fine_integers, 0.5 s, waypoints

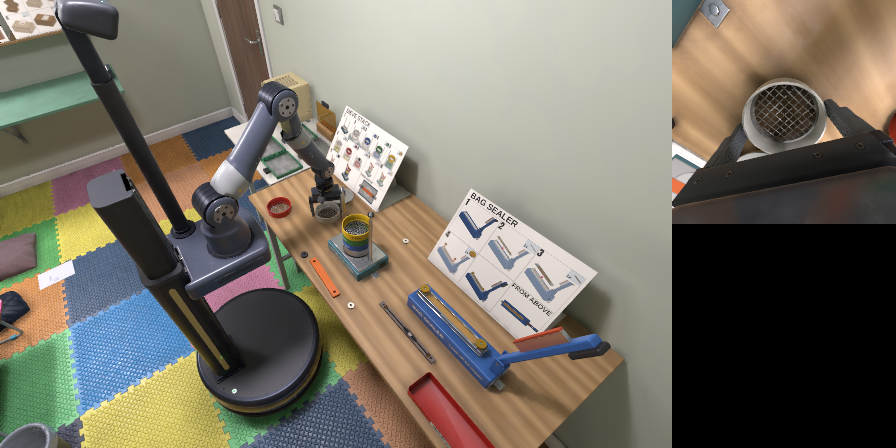R 471 41 28, -1 -1 -100, -91 42 0, 110. Base. Camera -30 -898 1051, 34 60 -72, 83 -55 -6
47111,4055,2818,16816,-26442,28,11000,0,0,0

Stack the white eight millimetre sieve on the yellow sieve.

47029,4058,2479,16724,-26535,-39,9160,-12,41,1
